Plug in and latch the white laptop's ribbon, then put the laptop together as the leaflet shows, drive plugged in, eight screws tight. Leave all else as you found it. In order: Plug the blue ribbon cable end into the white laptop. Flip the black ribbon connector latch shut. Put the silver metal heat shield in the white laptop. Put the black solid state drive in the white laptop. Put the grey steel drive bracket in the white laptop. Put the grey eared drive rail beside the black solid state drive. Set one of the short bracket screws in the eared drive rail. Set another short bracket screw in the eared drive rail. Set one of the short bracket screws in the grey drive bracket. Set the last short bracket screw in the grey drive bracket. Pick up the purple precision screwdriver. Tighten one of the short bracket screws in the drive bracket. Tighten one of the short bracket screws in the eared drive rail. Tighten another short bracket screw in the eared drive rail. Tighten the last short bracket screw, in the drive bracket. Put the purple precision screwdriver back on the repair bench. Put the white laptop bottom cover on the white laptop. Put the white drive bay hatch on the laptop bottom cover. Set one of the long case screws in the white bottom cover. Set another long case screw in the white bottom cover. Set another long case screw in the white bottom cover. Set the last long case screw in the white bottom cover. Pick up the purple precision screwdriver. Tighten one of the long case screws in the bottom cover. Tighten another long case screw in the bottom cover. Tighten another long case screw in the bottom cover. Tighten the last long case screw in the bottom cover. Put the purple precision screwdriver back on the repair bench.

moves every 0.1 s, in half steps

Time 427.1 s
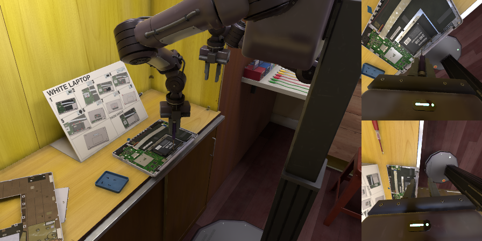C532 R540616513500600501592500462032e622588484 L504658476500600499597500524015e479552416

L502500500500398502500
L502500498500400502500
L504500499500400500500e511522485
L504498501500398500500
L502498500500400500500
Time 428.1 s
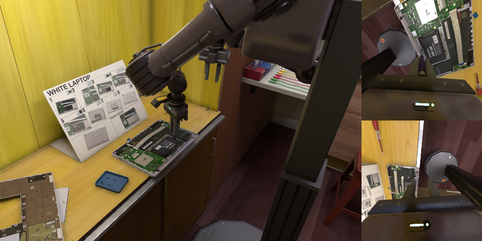C532 R540616513500600501592500462032e622588484 L504658476500600500452500588015e488567407

L502498500500400500500e519520492
L502498500500398500500
L500500500500398500500
L500500500500400500500
L500500500500406500500
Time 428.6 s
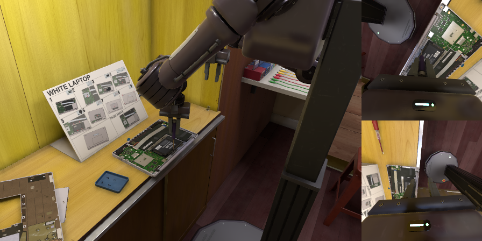C532 R540616513500600501592500462032e622588484 L504658477500600500400500502015e495574404

L502502500500442500500
L502504498500480502500
L502504500
hold
hold
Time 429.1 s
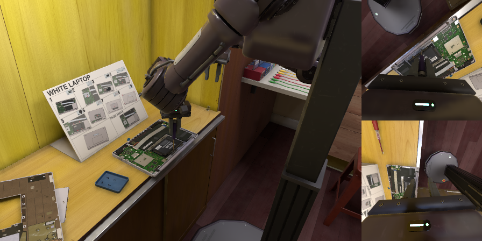C532 R540616512500600501592500462032e622588484 L504659477499600500403499476015e497576404

L500504498
L500504498502508500500
L502504498502544500500
L502504498502582500500
L502504498500600500500
